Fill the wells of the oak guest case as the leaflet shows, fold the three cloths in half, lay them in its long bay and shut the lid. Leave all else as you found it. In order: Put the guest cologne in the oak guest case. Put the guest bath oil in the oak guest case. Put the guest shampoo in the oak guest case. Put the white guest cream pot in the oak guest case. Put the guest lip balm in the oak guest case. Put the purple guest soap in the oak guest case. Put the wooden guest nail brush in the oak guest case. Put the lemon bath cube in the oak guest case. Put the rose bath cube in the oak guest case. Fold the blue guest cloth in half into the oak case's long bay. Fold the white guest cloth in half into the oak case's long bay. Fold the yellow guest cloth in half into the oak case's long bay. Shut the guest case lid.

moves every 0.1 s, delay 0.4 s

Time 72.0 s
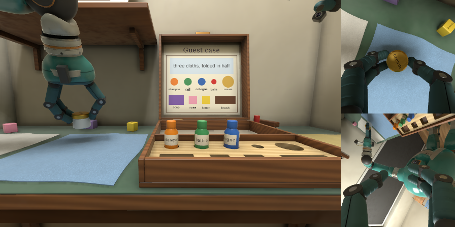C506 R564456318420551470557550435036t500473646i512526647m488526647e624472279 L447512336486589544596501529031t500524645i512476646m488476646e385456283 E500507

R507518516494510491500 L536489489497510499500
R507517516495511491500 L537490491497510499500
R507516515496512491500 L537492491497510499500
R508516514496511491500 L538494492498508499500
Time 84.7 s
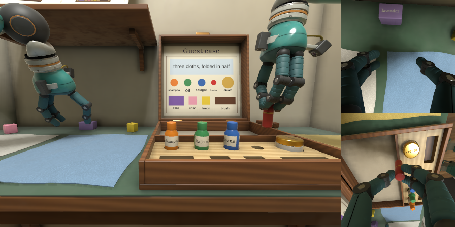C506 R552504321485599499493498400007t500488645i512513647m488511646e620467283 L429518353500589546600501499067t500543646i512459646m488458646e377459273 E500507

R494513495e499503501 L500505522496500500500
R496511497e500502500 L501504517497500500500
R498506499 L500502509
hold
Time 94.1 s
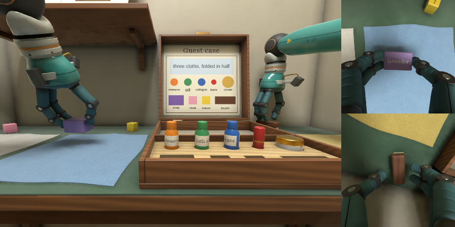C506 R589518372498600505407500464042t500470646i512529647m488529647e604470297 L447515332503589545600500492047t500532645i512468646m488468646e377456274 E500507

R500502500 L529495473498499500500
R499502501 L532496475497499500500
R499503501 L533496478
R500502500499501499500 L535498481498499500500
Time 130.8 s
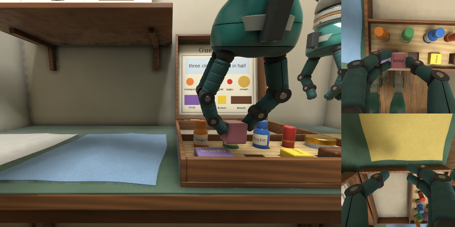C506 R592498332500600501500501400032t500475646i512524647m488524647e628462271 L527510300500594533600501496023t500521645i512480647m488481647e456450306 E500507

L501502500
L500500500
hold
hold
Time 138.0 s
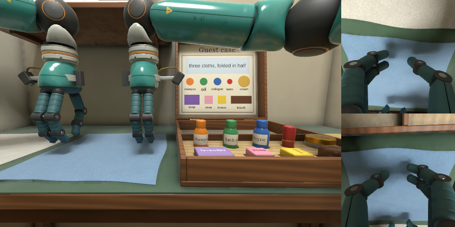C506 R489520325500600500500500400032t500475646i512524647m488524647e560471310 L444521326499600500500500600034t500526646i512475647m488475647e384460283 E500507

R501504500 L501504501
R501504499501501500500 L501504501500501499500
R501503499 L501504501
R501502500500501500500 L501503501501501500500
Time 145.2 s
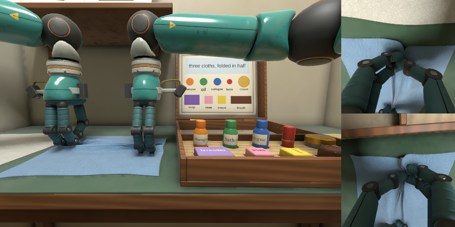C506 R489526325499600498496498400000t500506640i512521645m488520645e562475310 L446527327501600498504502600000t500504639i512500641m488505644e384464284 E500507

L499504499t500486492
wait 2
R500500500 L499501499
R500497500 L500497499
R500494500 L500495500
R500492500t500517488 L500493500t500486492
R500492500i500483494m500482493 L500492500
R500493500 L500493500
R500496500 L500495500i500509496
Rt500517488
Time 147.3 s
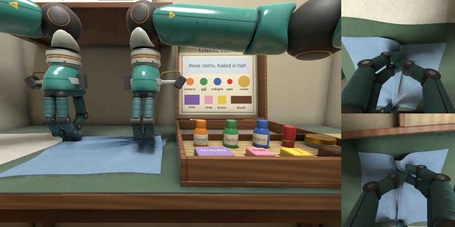C506 R489522325500600498496498400000t500507640i512520645m488519645e562473310 L446522326501600498504502600000t500505639i512492643m488503642e384461284 E500507

hold
hold
hold
hold
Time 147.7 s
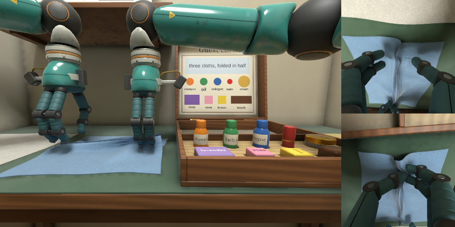C506 R489522325500600498496498400000t500507640i512520645m488519645e562473310 L446520326501600498504502600053t500536645i512465647m488466647e384461284 E500507

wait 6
L500502500
L501504499
L501506498
L502507498500500501500
L502506498
L502506498
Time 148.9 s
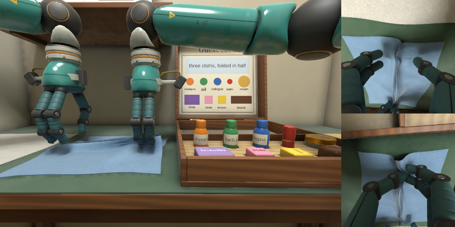C506 R489522325500600498496498400000t500507640i512520645m488519645e562473310 L446521326501600498504502600056t500537645i512464647m488464647e384461284 E500507

L501505499501500500500
L500504499
L500502499
hold
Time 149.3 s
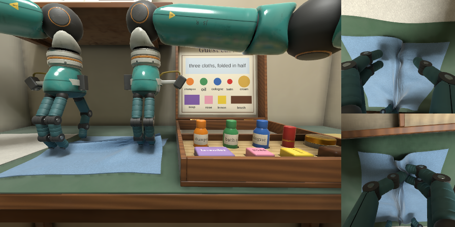C506 R489522325500600498496498400000t500507640i512520645m488519645e562473310 L447523325500600497504503600056t500537645i512464647m488464647e385462285 E500507

hold
L500501500
L500503500
L500504500
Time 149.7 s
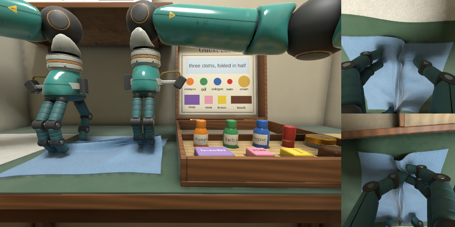C506 R489522325500600498496498400000t500507640i512520645m488519645e562473310 L447525325500600498504502600056t500537645i512464647m488464647e385463284 E500507

L500504500
L500504500
L500504500
hold
hold
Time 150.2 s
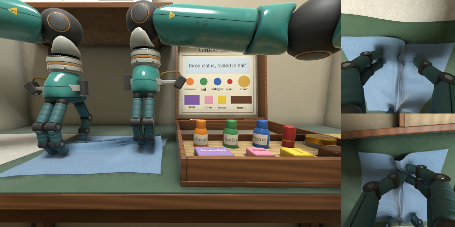C506 R489522325500600498496498400000t500507640i512520645m488519645e562473310 L447526325500600498504502600056t500537645i512464647m488464647e385463285 E500507

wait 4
Lt500495500i500505500m500505500
hold
L500503500
Lt500499500i500505500m500505500
Li500505500m500505500
Li500505500m500505500
L500503500i500505500m500505500
Li500505500m500506500
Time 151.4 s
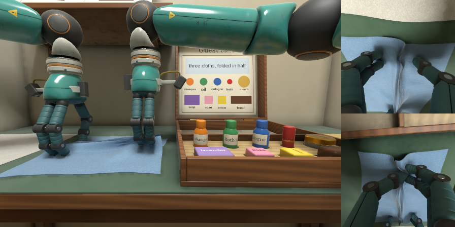C506 R489522325500600498496498400000t500507640i512520645m488519645e562473310 L447527325500600499504501600053t500535645i512466647m488465647e385464285 E500507

Lt500499500i500505500
Li500505500
Li500500499m500506500
L500503501t500499500
Li500501500m500502499
Lt500496500i500503500m500505499
Lt500492499i500506500m500507499
Lt500491499i500507499m500508499
Lt500491499i500508499m500506499
Lt500492499i500509499m500506499
Lt500493499i500508499m500505499
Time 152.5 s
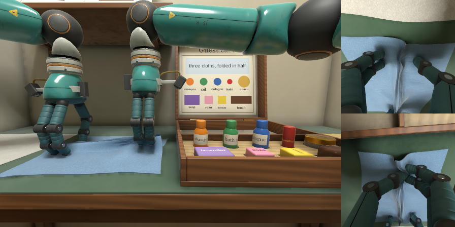C506 R489522325500600498496498400000t500507640i512520645m488519645e562473310 L447527325500600498504502600050t500536645i512468646m488469647e385464285 E500507

L500503499t500493498i500506499m500505499
Lt500493498i500506499m500504499
Lm500503500
Lt500495500i500505500m500503500
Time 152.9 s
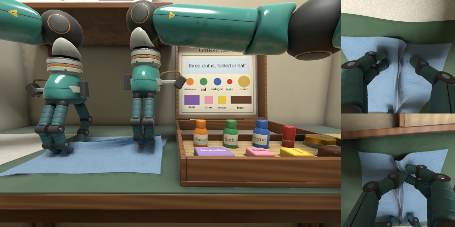C506 R489522325500600498496498400000t500507640i512520645m488519645e562473310 L447527325500600499504501600038t500530645i512474646m488476646e385464285 E500507

L500503500m500503500
Lt500497500i500505500
Lt500497500i500506500m500503500
Lt500496500
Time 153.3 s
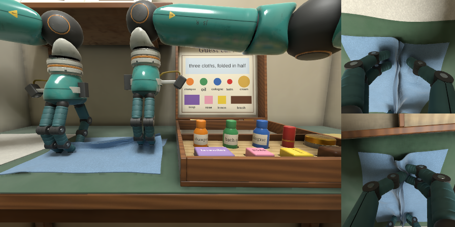C506 R489522325500600498496498400000t500507640i512520645m488519645e562473310 L447527325500600498504502600026t500523643i512479645m488481645e385464285 E500507

R500500501 L500500501t500492498i500510498m500506499
Lt500486495i500515496m500511497
L500499501t500487495i500515496m500511497
L500499500t500490496i500511497m500510497
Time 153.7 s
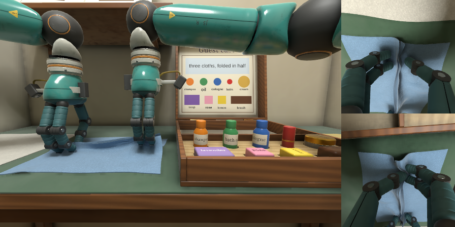C506 R489522325500600498496498400000t500507640i512520645m488519645e562473310 L447527325500600498504502600021t500520644i512480646m488485645e385464285 E500507

Lt500492498i500508498m500508498
Li500508497m500508497
Lt500491497m500509497
Lt500490496i500510496m500510496
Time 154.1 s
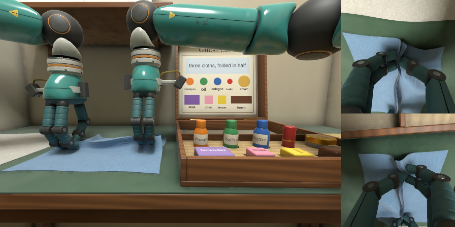C506 R489522325500600498496498400000t500507640i512520645m488519645e562473310 L447527325500600498504502600000t500510641i512492643m488492643e385464285 E500507

hold
hold
Lt500489495
hold
Li500511496
Lm500511496
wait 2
Lt500488495m500511495
Li500511495
hold
Li500512495m500512495
Lt500487494
R500498500 L500498499
R501495502501499500500 L500494498501499500500
R501491503503499500500 L499490497503499500500
R501488504505498500500 L499486497504499500500
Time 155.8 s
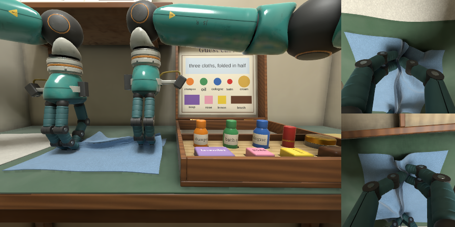C506 R489522325500600498496498400000t500507640i512520645m488519645e562473310 L447527325500600498504502600000t500510643i512492645m488493645e385464285 E500507

R501485503506498500500 L500484496504498500500
R501484502507499499500 L500482496504498500500
R501482501507499499500 L500480498505498500500
R501481500506500500500 L499480499506499500500
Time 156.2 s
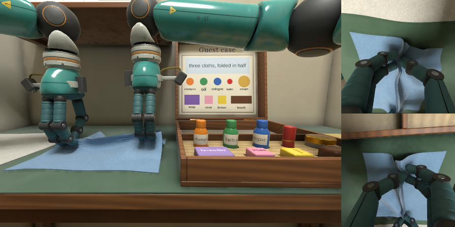C506 R490519326499600501498501400000t500507640i512520645m488519645e562471310 L447523324500600501503499600000t500510643i512492645m488493646e384462284 E500507

R501481500506500500500 L500480499507500500500
R502481500507500500500 L501480499507500500500
R502481500507500500500e506477497 L501480500507499500500
R502481500507500500500i500483494e505474497 L501480500507500500500
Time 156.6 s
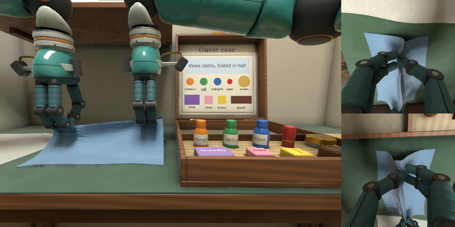C506 R490512327500599511500511401000t500507640i512520645m488519645e562466310 L447515323500600509500491600000t500510643i512492645m488493646e382459281 E500507

R502482500506500500500e503482497 L501480500507500500500
R503483500506500500500e502489498 L502481500507500500500
R504480501506500500500e505487497 L503480502508500500500i500512495
R506483502506500500500 L504482502506500500500
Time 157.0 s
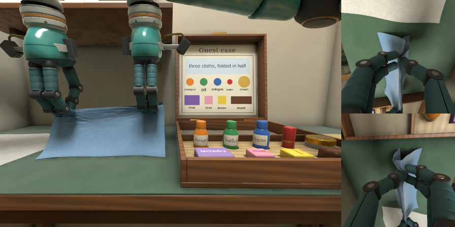C506 R491504327500598522500522402000t500507640i512519645m488519645e564460309 L447507323500598519500481598000t500510643i512493645m488493645e381456278 E500507

R507484502505500500500 L506483502505500500500
R507483503505500500500 L507483503506500500500
R508486503504500500500 L507486503505500501500
R507488503504500500500e507488496 L507487503504500500500
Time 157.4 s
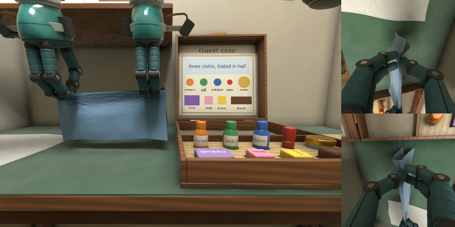C506 R493495328500595531500531405000t500506640i512519645m488519645e566451307 L449497324500595531500469595000t500510643i512493645m488493645e380452277 E500507

R507490503503500499500e508486495 L507489503503500500500
R506493502502500499500e505486495 L506492503503500500500
R503495502502500500500 L503495502
L501497501501500500500
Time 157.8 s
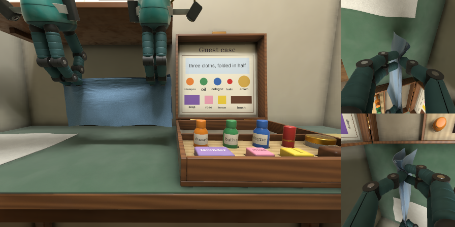C506 R495489329500593537500537407000t500506640i512519645m488519645e568449306 L451491325500593537500463593000t500510643i512493645m488494645e382450278 E500507

hold
hold
hold
hold
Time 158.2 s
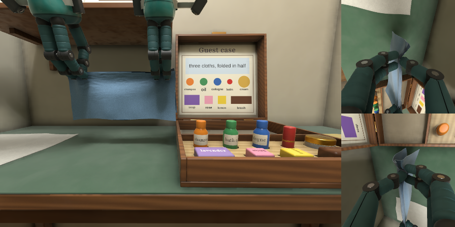C506 R497486330500591540500540409000t500507640i512519645m488519645e571443305 L454488326500591540500460591000t500510643i512493645m488494645e384449280 E500507

hold
hold
hold
hold
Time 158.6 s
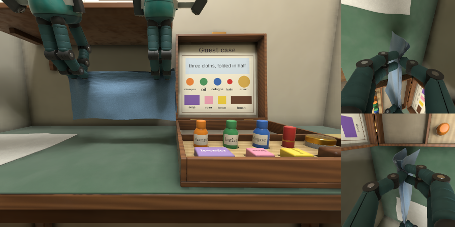C506 R497486330500591540500540409000t500507640i512519645m488519645e571443305 L454488327500591541500459591000t500510643i512493645m488494645e384449280 E500507

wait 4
R506499500 L505500500501500500500
R512499500501500500500 L512499501
R518499501502500500500 L518499501502500500500e513496512
R522499502502500500500 L522499502
R526499503502500500500 L525500503502500500500
R527499504502500500500 L527500504503500500500
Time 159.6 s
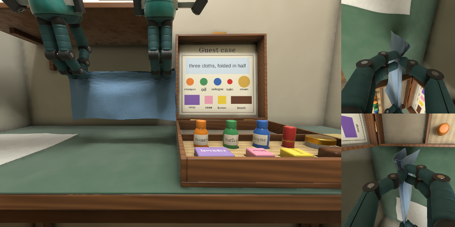C506 R498486330500591540500540409000t500507640i512519645m488519645e572443304 L454488327500591541500459591000t500510643i512493645m488494645e384449280 E500507

R528500505503500500500 L528499505503500500500t500486493
R528499505503500500500 L527499505503499500500
R528499505503500500500 L528500505503500500500
R528500505e526501488 L528500506503500500500
